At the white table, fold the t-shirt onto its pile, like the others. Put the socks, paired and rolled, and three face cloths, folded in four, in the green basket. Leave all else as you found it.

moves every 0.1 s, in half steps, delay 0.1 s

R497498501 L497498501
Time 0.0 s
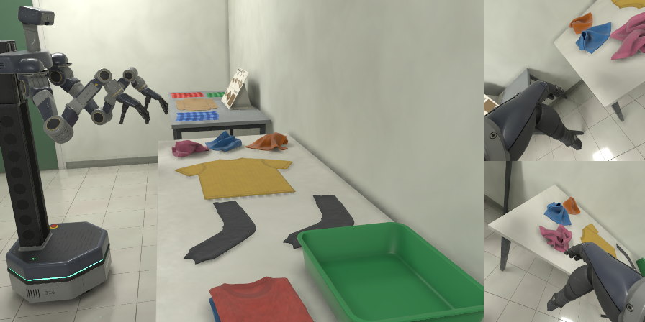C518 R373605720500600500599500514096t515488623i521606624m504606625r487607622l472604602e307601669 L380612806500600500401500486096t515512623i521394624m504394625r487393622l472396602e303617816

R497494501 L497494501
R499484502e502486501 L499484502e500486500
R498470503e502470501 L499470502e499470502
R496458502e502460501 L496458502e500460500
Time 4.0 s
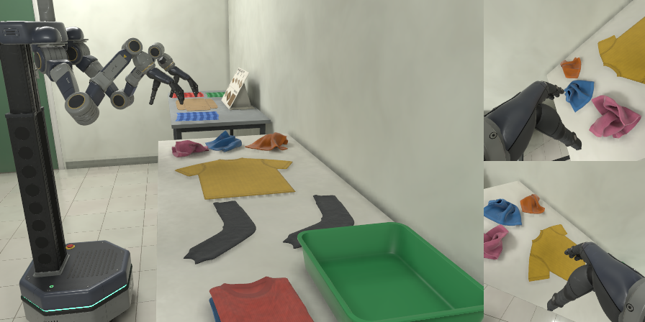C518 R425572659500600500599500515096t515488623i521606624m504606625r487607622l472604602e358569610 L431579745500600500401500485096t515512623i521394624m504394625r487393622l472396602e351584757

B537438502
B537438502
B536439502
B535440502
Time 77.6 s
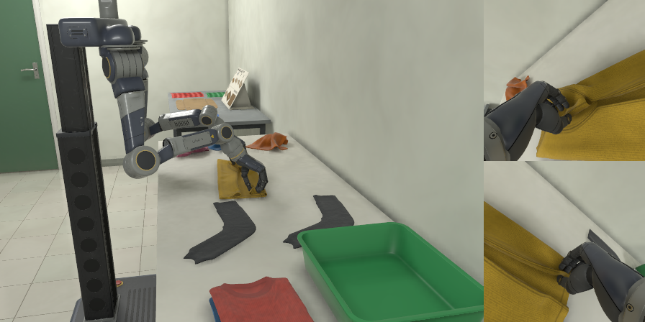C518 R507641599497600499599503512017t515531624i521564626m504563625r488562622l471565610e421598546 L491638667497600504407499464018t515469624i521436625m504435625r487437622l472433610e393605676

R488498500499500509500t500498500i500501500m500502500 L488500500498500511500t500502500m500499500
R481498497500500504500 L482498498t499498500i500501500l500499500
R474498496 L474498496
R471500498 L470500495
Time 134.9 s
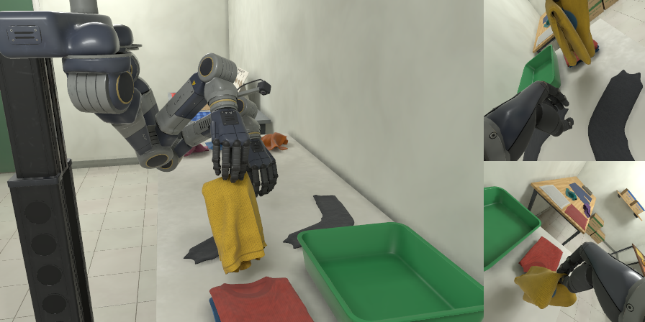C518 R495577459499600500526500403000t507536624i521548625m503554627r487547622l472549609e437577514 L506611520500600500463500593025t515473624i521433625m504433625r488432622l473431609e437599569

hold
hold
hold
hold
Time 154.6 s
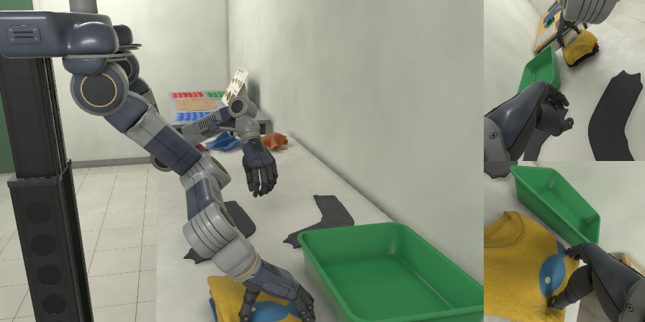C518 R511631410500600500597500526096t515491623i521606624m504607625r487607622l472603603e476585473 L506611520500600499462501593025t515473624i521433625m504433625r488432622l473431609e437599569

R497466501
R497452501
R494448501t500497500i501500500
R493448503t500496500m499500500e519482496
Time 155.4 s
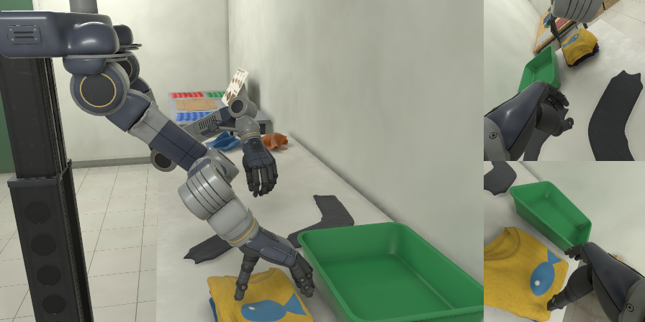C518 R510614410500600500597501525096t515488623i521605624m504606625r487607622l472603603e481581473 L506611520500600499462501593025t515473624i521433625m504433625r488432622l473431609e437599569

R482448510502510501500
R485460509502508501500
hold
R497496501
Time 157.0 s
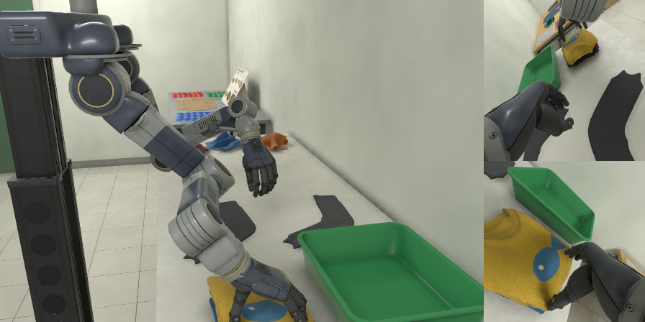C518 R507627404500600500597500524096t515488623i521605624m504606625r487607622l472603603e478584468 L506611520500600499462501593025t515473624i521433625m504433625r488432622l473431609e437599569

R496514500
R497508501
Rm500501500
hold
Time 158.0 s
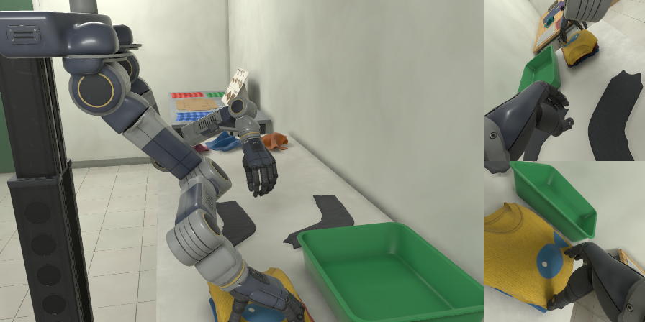C518 R506631404501600500597499524096t515488623i521605624m504606625r487607622l472603603e476586468 L506611520500600499462501593025t515473624i521433625m504433625r488432622l473431609e437599569

R499504502
hold
R497504501
hold
R497506501i500503499
Ri500504499
hold
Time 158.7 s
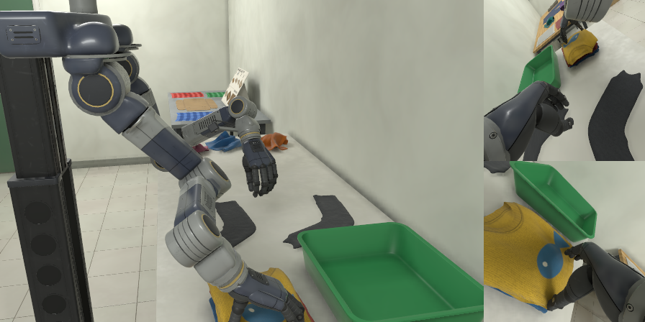C518 R506631404501600500597499524096t515488623i521605624m504606625r487607622l472603603e476586468 L506611520500600499462501593025t515473624i521433625m504433625r488432622l473431609e437599569

R499504502
R499504502501500503500
Rt499500499m500500501
R499490502
R499470502
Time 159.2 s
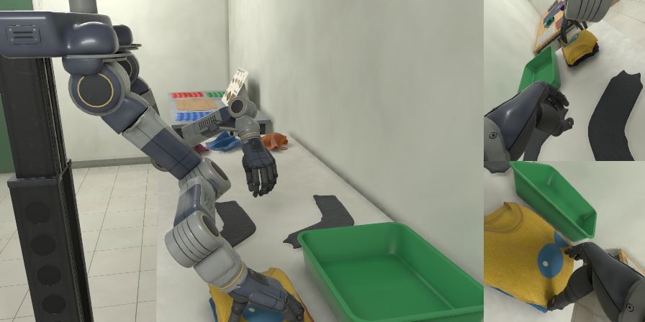C518 R506631404501600500597499524096t515488623i521606624m504607625r487607622l472603603e476586468 L506611520500600499462501593025t515473624i521433625m504433625r488432622l473431609e437599569

R498454503t500500501i500501500m500499500
R494446510i500499500
R493446515i500499500e515486507
R492448516t501500500e516484505
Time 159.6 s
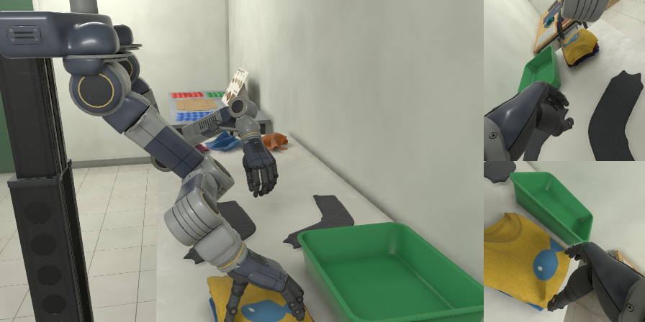C518 R505621405500600500597500524096t514488623i521606624m504606626r487607622l472603603e478585468 L506611520500600499462501593025t515473624i521433625m504433625r488432622l473431609e437599569

R490450520502502501500
R487458532502506501500
R483464541502508501500
R482466543501508503500
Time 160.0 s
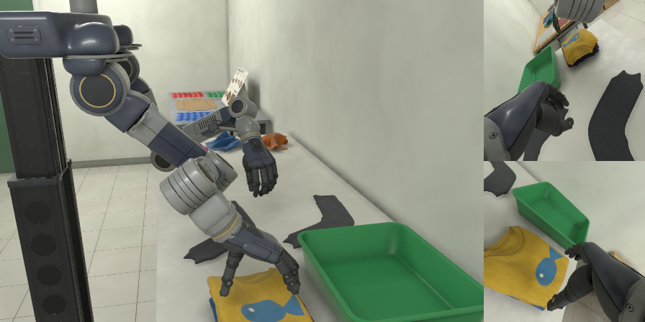C518 R503612411500600500598500521096t515488623i521606624m504606626r487607622l472603603e479582471 L506611520500600499462500593025t515473624i521433625m504433625r488432622l473431609e437599569

R484470537501506503500
R490484520500504500500
R497496505
hold
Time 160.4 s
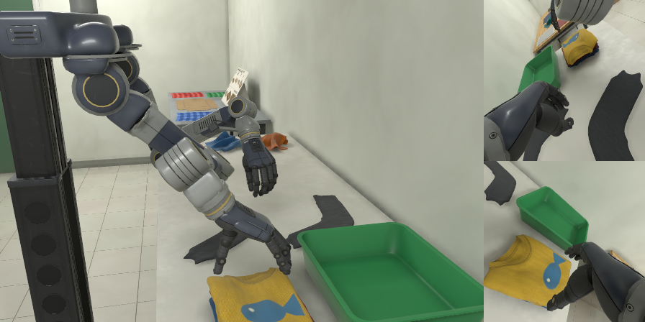C518 R501607417499600500599501517096t515488623i521606624m504606626r487607622l472603603e478582478 L506611520500600499462501593025t515473624i521433625m504433625r488432622l473431609e437599569

hold
hold
hold
hold
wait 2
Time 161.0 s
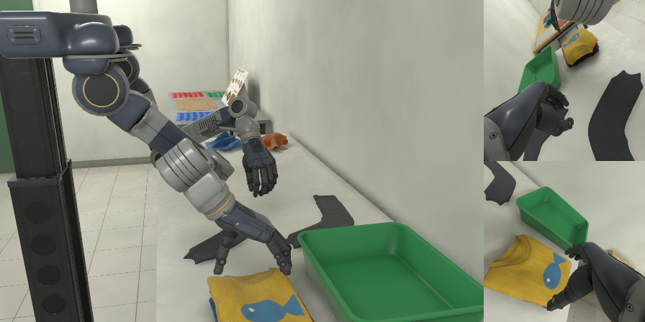C518 R501607417499600500598501517096t515488623i521606624m504606626r487607622l472603603e478582478 L506611520500600499462501593025t515473624i521433625m504433625r488432622l473431609e437599569

R502496515500498500500t500508502i500494502m500497500r500496500l500497502e499494516 L504500512500494500500t500501500
R506494532500496500500t500517502i500483502m500489500r500488500l500490505e493492529 L513500525500490500500
R506492542500494500500t500516501m500489500r500488500l500490505 L517500532500488500500
R508492548500494500500t500511500i500490500m500489500r500488500l501490504 L518498535500486500500
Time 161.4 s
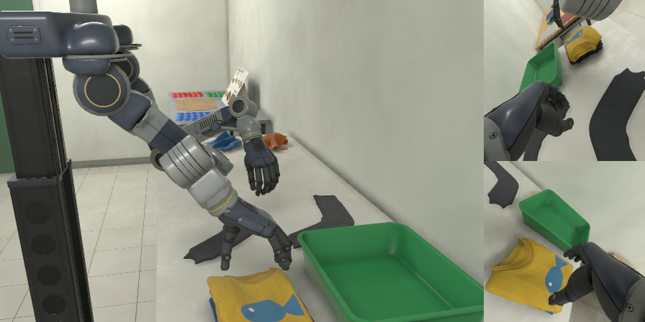C518 R502606421499600500598501519082t515499625i521594626m504599626r487599622l472597606e477581481 L508611524500600499458500591026t515474624i521433625m504433625r488432622l473431609e437599569

R510492551500494500500t500510499i500491499m500489499r500488500l501489502 L520498536500484500500
R512494552500494500500t500512500i500490500m500488500r500488500l500489501 L523500538501482498500
R511494557500494500500t500513500i500489500m500488500r500488500l500489500e474490548 L526502540501480498500
R513494561500492500500t500511500i500488500m500488500r500488500l500490500e472488548 L530502543500480500500
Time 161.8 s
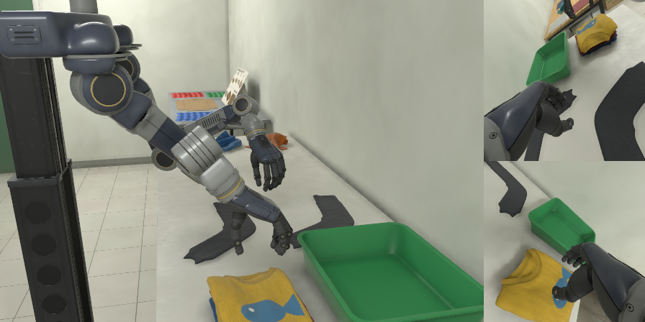C518 R505605432499600500597501524054t515513624i521581626m504584625r487583622l473582609e472581490 L513611532500600500446500584026t515474624i521433625m504433625r488432622l473431609e437599570

R516494565501492498500t500509500i500488500m500488500r500488500l500489500e465490547 L531502544500480500500
R516496567501492498500t500507500i500494500m500489500r500493500l500496500e461490546 L532504546500478500500
R518496568500490500500t500502500i500496500m500495500r500495500l500496500e459488545 L534504548500478500500
R520496569500490500500m500499500r500497500 L537504547501476498500
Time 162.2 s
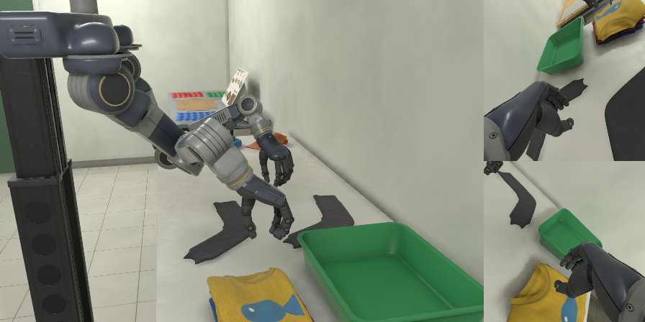C518 R509604447499600500595501530030t515524625i521569626m504570625r487571622l473572609e464578501 L521612542500600499433500575026t515474624i521433625m504433625r488432622l473431609e439598572

R521500571500490500500t500506499i500495499m500499500 L539506546501476498500
R522504573500490500500t500502500i500499500m500498500 L539506546500476500500
R522506573501490498500t500505499i500497499m500498499 L541508547500476500500
R523506572501492498500t500499500i500502500m500499500e463486529 L541510547501476498500
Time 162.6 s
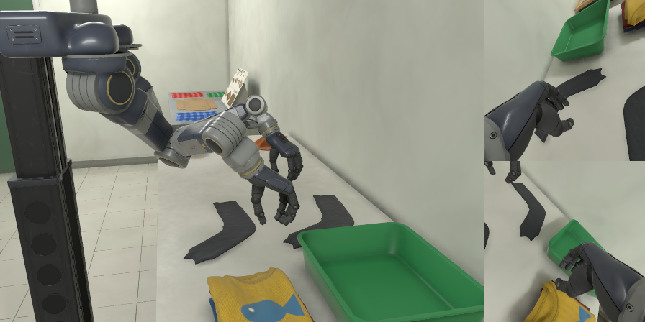C518 R513604461499600500593501537024t515527624i521565625m504569625r487568622l473570610e454576509 L529614551500600500422500563026t515474624i521433625m504433625r488432622l473431609e442596574

R525510573500492500500e465486525 L542510546501474498500
R526514571500490500500e469490518 L543512544501474498500
R525518568501490498500e473494513 L544512542501476498500
R525520566501490498500e477496509 L544514540500476500500
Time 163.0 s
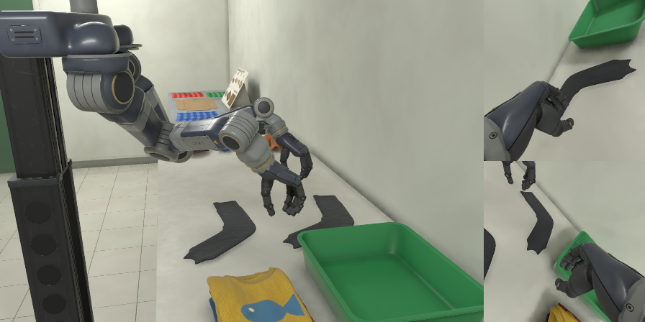C518 R520607480499600500590501544025t515527624i521567625m504568625r487568622l473570610e446574515 L540617563500600500410500544026t515474624i521433625m504433625r488432622l473431609e446594575

R524526563500490500500e482498505 L542516539500476500500
R523530560500492500500e486500503 L540518537501476498500
R524534556501492498500e490504501 L540520535501478498500
R523538550501492498500e497504498 L539522532501478498500
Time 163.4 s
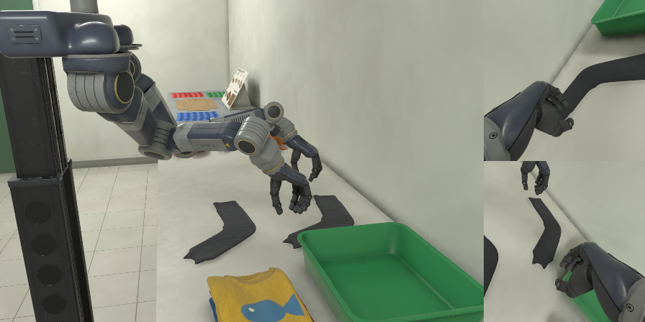C518 R526614494499600500586501550026t515527624i521567625m504568625r487568622l473570610e441573516 L550621572500600500404500527026t515474624i521433625m504433625r488432622l473431609e451590576

R520542543501492498500 L537524528503480499500
R520544536501492498500 L533526526503480499500
R517546530501492498500 L528526523501480498500
R514546523498492499500 L526528519500482500500
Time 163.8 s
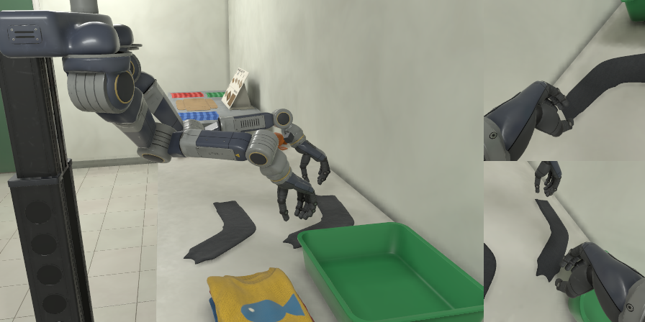C518 R531623504499600500583500556026t515527624i521567625m504568625r487568622l473570610e441575515 L558627579500600500401500511026t515474624i521433625m504433625r488432622l473431609e456586577

R511546516500494500500 L521532516500484500500
R510542511501494498500e511508490 L515530510501484498500
R507540504e510506492 L508530505501486498500
R503534502501496498500 L503526502501490498500
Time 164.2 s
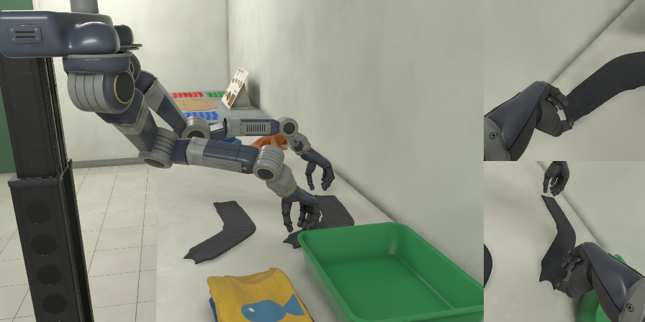C518 R534634507500600500580500560026t515527624i521567625m504568625r487568622l473570610e442578513 L563634582499600500400499499026t515474624i521433625m504433625r488432622l473431609e459583576

R500520500 L499514502501494498500
L498504499
R498498499500500500500 L497498498500500500500
hold
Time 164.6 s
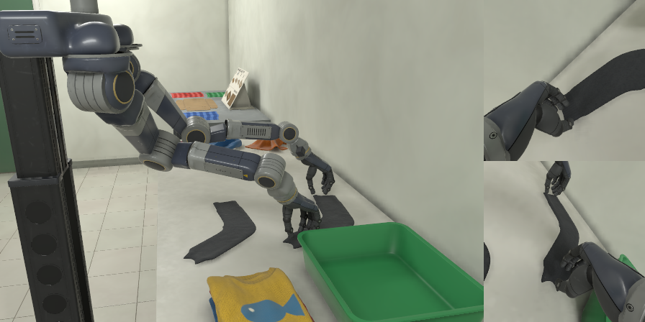C518 R535637508500600500579500561026t515527624i521567625m504568625r487568622l473570610e443579511 L564638582500600500400500495026t515474624i521433625m504433625r488432622l473431609e460583575

hold
hold
L498498499
hold
R498498496 L498498499
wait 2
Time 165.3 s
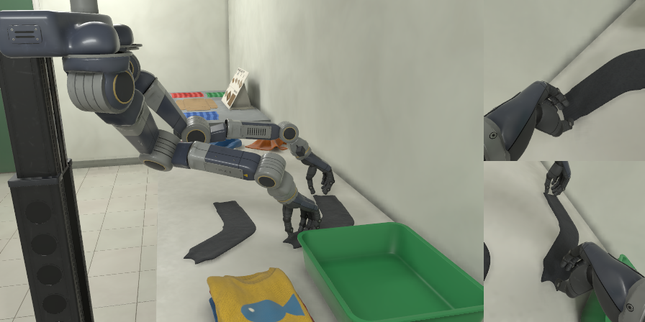C518 R535637507500600500579500561026t515527624i521567625m504568625r487568622l473570610e443579511 L564638582500600500400500495026t515474624i521433625m504433625r488432622l473431609e460583575

hold
R500508500 L498506499
R499518502 L498514499
R499520502 L499518497
R501518503 L499516497
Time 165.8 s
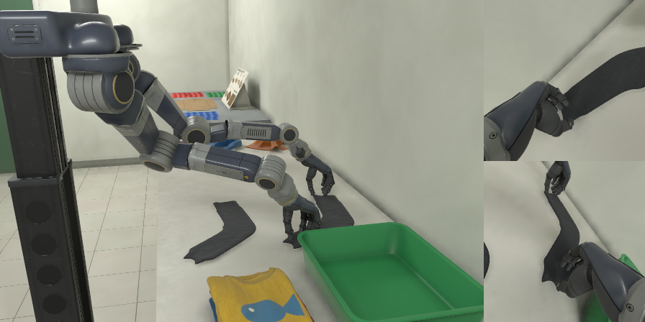C518 R535639508500600500579500561026t515527624i521567625m504568625r487568622l473570610e443580511 L564639583500600500400500495026t515474624i521433625m504433625r488432622l473431609e460583575

R500510500 L498508499
R498502499
hold
hold
hold
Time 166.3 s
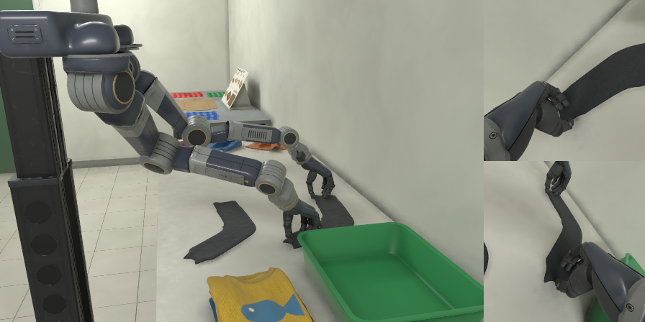C518 R535642508500600500579500561026t515527624i521567625m504568625r487568622l473570610e443580510 L564642582500600500400500495026t515474624i521433625m504433625r488432622l473431609e460583575

R498502499 L497500498
R498504499 L497504498
R498506499 L498504499
R498506499 L498504499
R497506498 L498504499
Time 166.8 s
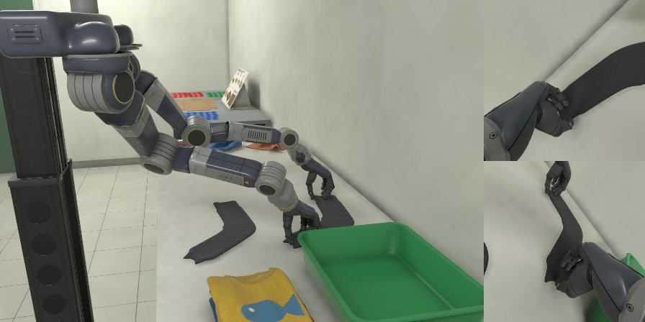C518 R535643508500600500579500561025t515527624i521567625m504567625r487568622l473570610e443581510 L564643582500600500400500495026t515474624i521433625m504433625r488432622l473431609e460583575

R497506498 L497504498
L497504498
Li500499500m500499500
hold
Ri500501501
Rm499501501 L497504498
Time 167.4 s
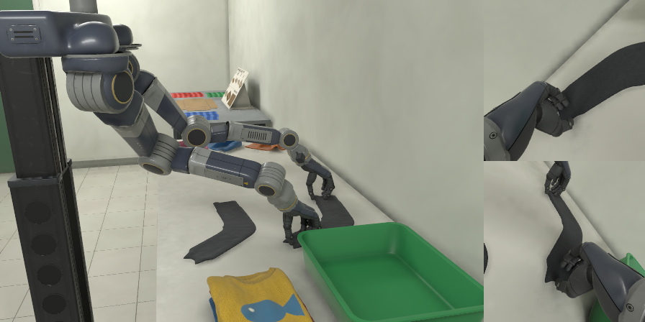C518 R535643508501600501579499561025t515527624i521567625m504567625r487568622l473570610e443581509 L564643582501600500400501495026t515474624i521433625m504433625r488432622l473431609e461582575

hold
Rt500503500i500497500m500497500r500496500l500496500 Lt500495500i500502501m500503501r500505500l500504500
R496506495i500495500m500495500r500495500l500495500 L496504500i500503501m500504501l500505500
R494506494t500504500i500494500r500495500l500495500 L492506497t500495500i500504500m500505500r500506500l500505500
R493506493t500503500i500495500m500495500r500495500l500494500 L489506498t500495500i500506500m500506500r500506500l500506500
R492506495t500503500i500494500m500495500r500495500l500494500 L489506498t500495500i500506500m500505500r500506500l500506500
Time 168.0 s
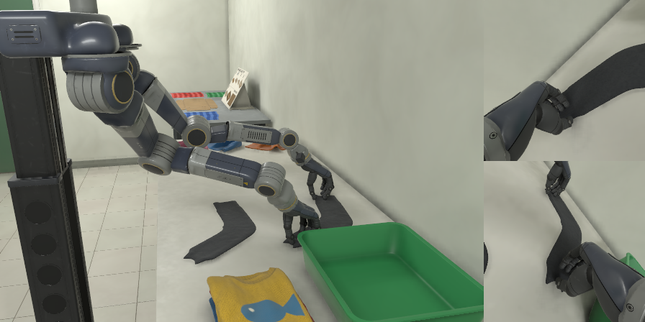C518 R535643508501600501579499561018t515530624i521562626m504563625r487564622l472565610e443581509 L564643582501600500400501495018t515469624i521436626m504437625r488438622l473435610e460583575

R492506495t500503500i500494500r500495500l500494500 L489506498t500495500i500505500m500505500r500506500l500506500
Rt500503500i500494500m500495500r500495500l500494500 L489508498t500495500i500506500m500505500r500506500l500506500
R494506494t499504500i500494499m500496500r500495500l500494500 L491508499t500495500i500506500m500505500r500506500l500506500
R493506493i500494499m500496500r500495500l500494500 L491506499t500495500i500506500m500505500r500506500l500506500
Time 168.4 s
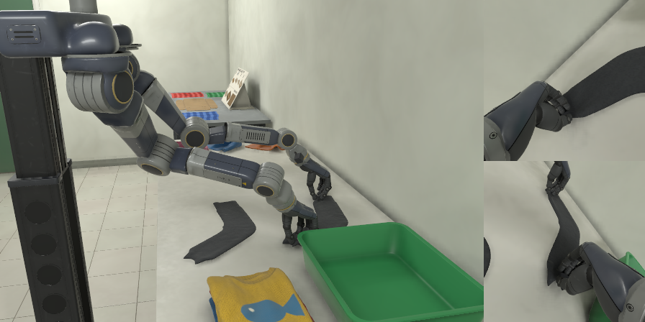C518 R534643507501600501579499561008t516533624i521556626m504557625r487557622l472557610e442581509 L563643582501600500400501495005t515464625i521443626m504444625r488445622l473443610e459584575

R492506495t500504500i500495499m500496500r500494500l500494500 L488506500t500495500i500506499m500505500r500506500l500506500
R493504496t500504500m500496500r500494500 L488506500t500493500i500506499m500505500
Rt500505500i500497500m500496501r500494500 Lt500492499i500506498m500506499
R496506495t500506500m500496501 Lt500489497m500503499
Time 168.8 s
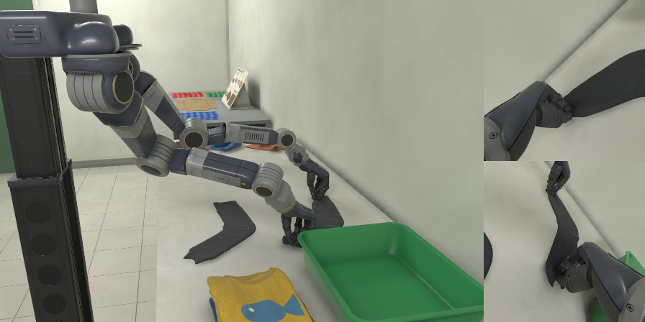C518 R533643507500600501579499561001t515536624i521551625m504553625r487551622l472551610e441582509 L562643582501600500400501495000t515461625i521448626m504448626r487452622l472449610e458585575

Rt500502499i500496499m500495500 Lt502473488i498515494m501507496
Rt502520493i499490496m501495498 Lt505459477i497523489m502511494
Rt504536484i498482492m501491495 Lt506455473i497527487m502512493
Rt506547474i497476487m501489493
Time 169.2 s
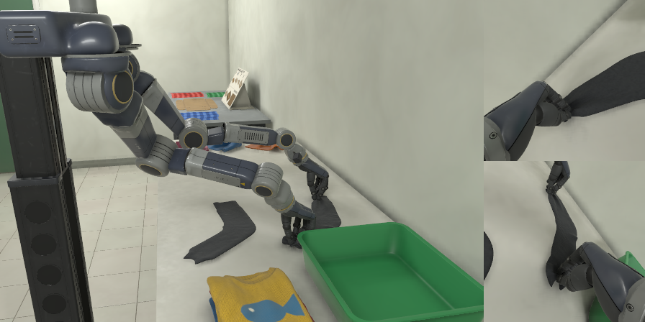C518 R533643507501600500579499561000t515535625i521550625m504548625r487547622l472549610e441582509 L562643582501600500400501495000t515458625i520448626m505450626r488453622l473451610e458585575

R497506498 L497506498t507464476
Rm501488493 Lt508466479
Ri496476487
R498492499 L496490500
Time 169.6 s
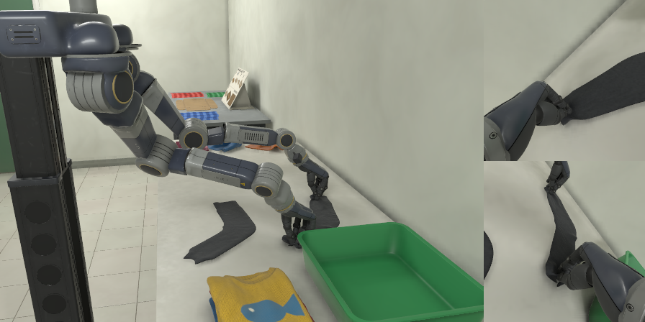C518 R533643507500600500579500561000t514539625i522549625m505550625r487547622l472549610e441582509 L561643582500600500400501495000t513448622i522453625m502452624r488453622l473451610e458585575

R497474498 L496472500
R489456498m501486493 L489452498t508466478m503511494
R479444496 L477442495
R479458496 L479458496
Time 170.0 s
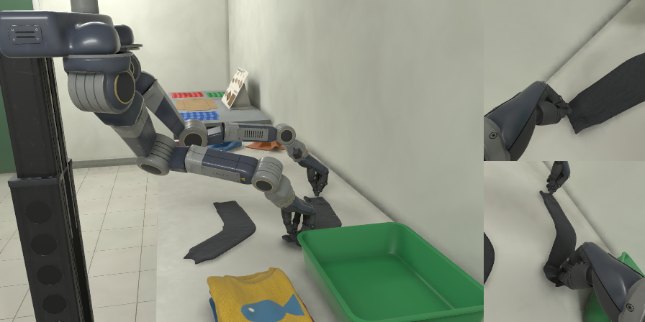C518 R532638506500600500579500561000t513541624i521547624m504550626r487546622l472549610e440581510 L561638582500600500400500495000t513448622i522453625m502452624r488453622l473451610e456586575

R489482498e500492507
Re506492506 L498498499t502508502i499497500m500498500r500496500l500496500
L501500498
Lt501503500i499501499m500499500
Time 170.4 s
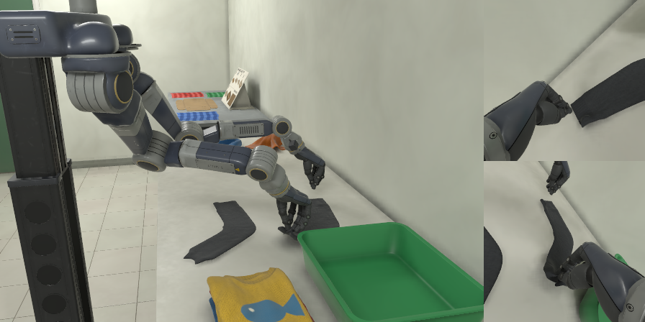C518 R530632506500600500579500561000t514541624i522547624m505550626r487546622l472549610e439579512 L558632582500600500400500495000t514448622i522452625m504452625r488453622l473451610e455587575

Lt503484491i499512495m501505498
Lt503487492i499511496m500504498
L497496498t501496497i499504499m500502500
Lt499506501i499498501m500499501
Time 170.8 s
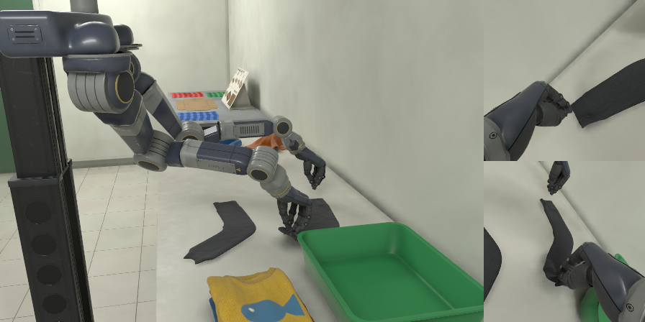C518 R530632506500600500579500561000t514541624i522547624m505551626r487546622l472549610e439579512 L558632582500600500400500495000t514448621i524452625m503450625r488449622l473447610e455587575

Lm500499501
Li500499501
Lt499504500i501499500
L498500496t499505500i501498500m499497501r500499500
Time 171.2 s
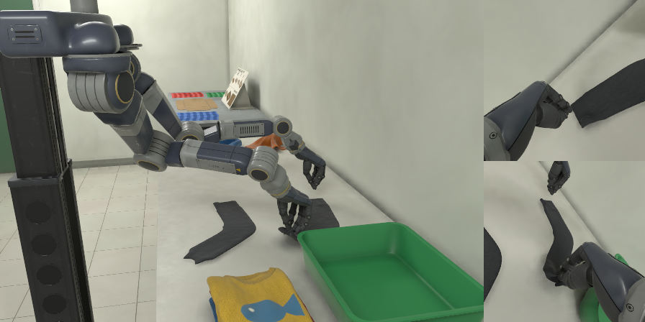C518 R530633506500600500579500561000t514541624i522547624m505551626r487546622l472549610e439579512 L558632582500600500400500495000t513451621i523450626m503451625r488449622l473447610e455587575

L494504491t498513501i502491502m499490502r500492500l499494500
L490506486t498523502i503480504m498482503r500483501l500489500
L490506486t499526502i502477503m498483502r500481500l499485500
L491508485i501482502m500486501r500488499l500487500
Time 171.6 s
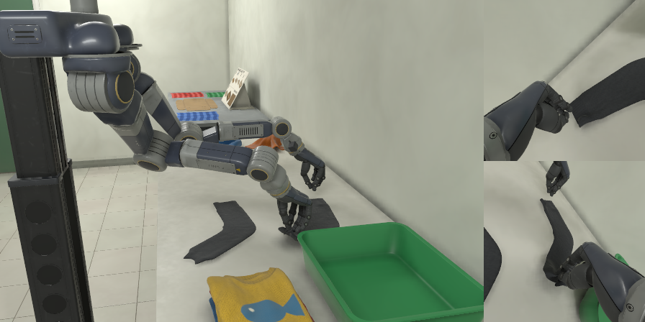C518 R530633506500600500579500561000t514541624i522547624m505551626r487546622l472549610e439579512 L557633580500600500400500495004t512463621i524446627m502442626r487441622l472441610e454588575

L492512486t501507501i499489499m501491500l501492499
L492514486t502502501i499494498m501496499l501495499
L492516486t502500501i498496497m501499499r500499500
L493516488t501499501i498498498
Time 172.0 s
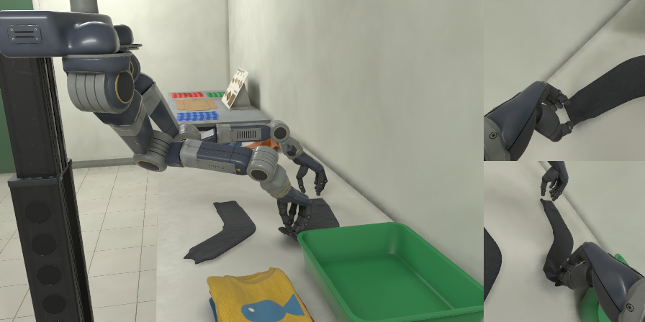C518 R530632506500600500579500561000t514541624i522547624m505551626r487546622l472549610e439579512 L556636578500600500400500495035t512479623i524431629m502428627r487429621l473429609e452590573

L494516494
L497516498t501499501
L498516499m501500499
L498512499t502499501i499501500m501501499
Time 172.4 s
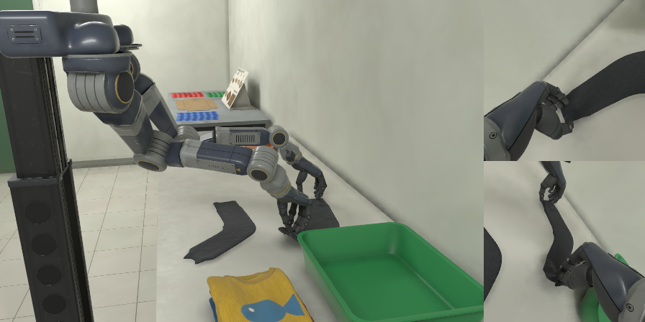C518 R530632506500600500579500561000t514541624i522547624m505551626r487546622l472549610e439579512 L555640576500600500400500495035t513479624i522428626m503428626r487429621l473427609e451591573

L498504499t501499500
hold
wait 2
L498500499
hold
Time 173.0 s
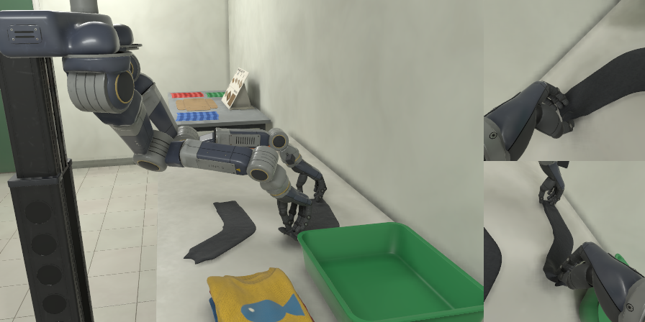C518 R530632506500600500579500561000t514541624i522547624m505551626r487546622l472549610e439579512 L555642576500600500400500495033t515477624i521429626m504429625r487428621l473427609e451591573

L498500499
L498502499
hold
L497502498i500500499
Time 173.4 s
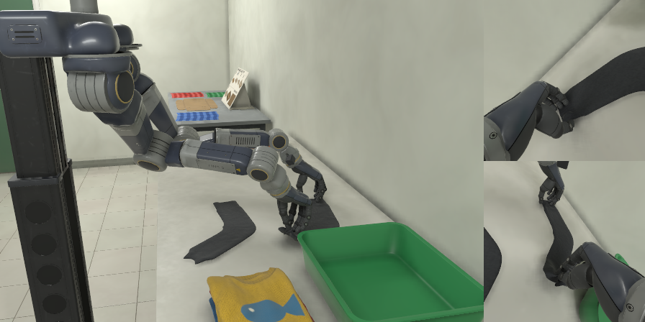C518 R530633506500600500579500561000t514541624i522547624m505551626r487546622l472549610e439579512 L555642576500600500400500495033t515477624i521429626m504429625r487428621l473427609e451591573

hold
hold
L498502499
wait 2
Lt500498500m500502500r500502500l500503500
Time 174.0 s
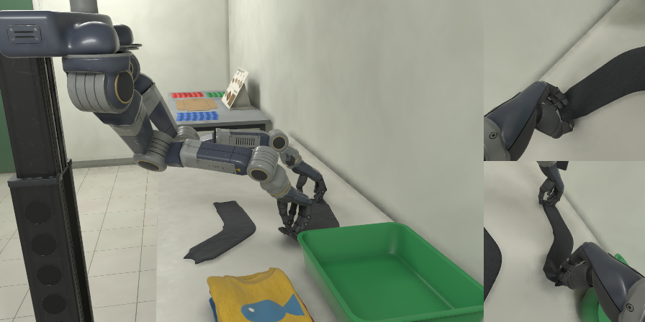C518 R530632506500600500579500561000t514541624i522547624m505551626r487546622l472549610e439579512 L555643576500600500400500495033t515477624i521429625m504429625r487428621l473427609e451591572

Lt500496500i500503500m500505500r500505500l500505500
L496502500t500496500
Lt500496500i500503500m500504500r500505500l500505500
L497504498t500496500i500503500m500504500r500505500l500505500
Lt500496500m500504500r500505500
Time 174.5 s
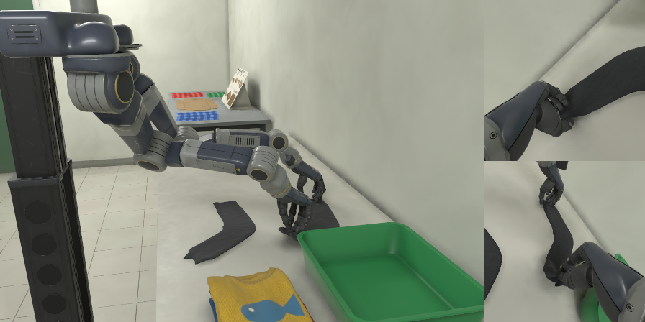C518 R530633506500600500579500561000t514541624i522547624m505551626r487546622l472549610e439579512 L555643576500600500400500495025t515473624i521432625m504434625r487434621l473432609e451591572

Lt500496500i500503500m500504500r500505500l500504500
L496506500t500496500m500504500r500505500l500504500
Lt500496500i500503500m500504500r500505500l500504500
R498500499 Lt500496500m500504501r500505500l500504500
